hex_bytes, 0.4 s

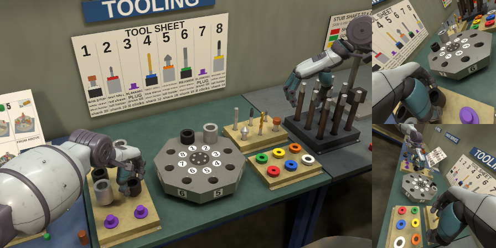R 359 522 854, 0 100 0, -98 -1 20, 45, tips 22 25 153, 34 91 155, 9 91 154. L -191 689 682, -1 100 0, -31 0 -95, 50, tips 21 -23 153, 34 -93 155, 9 -93 155. Base. Camera 766, -2 57 82, 100 4 0

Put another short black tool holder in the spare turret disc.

8008008008008008009DC80080080080080080080080080080080986B800800800A518027D17FB7FB80C7FB800827800800800800
